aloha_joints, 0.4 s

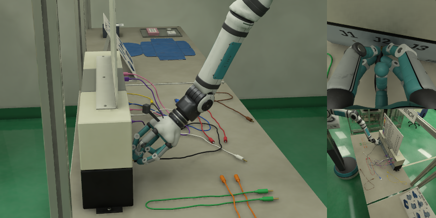R joints 24 85 70 122 32 -8, 755 -192 68, 74 15 -66, -40 -68 -61, 14, tips 0 -16 146, 15 -5 147, 2 6 141, 13 -17 93, -15 -7 146. Torso joints 970. Base. Camera 843 1136 716, -11 -93 -35, -99 12 0
[0.426, 1.490, 1.226, 2.135, 0.556, -0.143, 0.09, 0.000, -0.016, 0.146, 0.015, -0.005, 0.147, 0.002, 0.006, 0.141, 0.013, -0.017, 0.093, -0.015, -0.007, 0.146, 0.970, 0.000, 0.000, 0.000]

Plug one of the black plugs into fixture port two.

[0.449, 1.565, 1.186, 2.256, 0.736, -0.271, 0.09, 0.000, -0.016, 0.146, 0.015, -0.005, 0.147, -0.007, -0.002, 0.132, 0.013, -0.017, 0.094, -0.001, 0.000, 0.138, 0.970, 0.000, 0.000, 0.000]
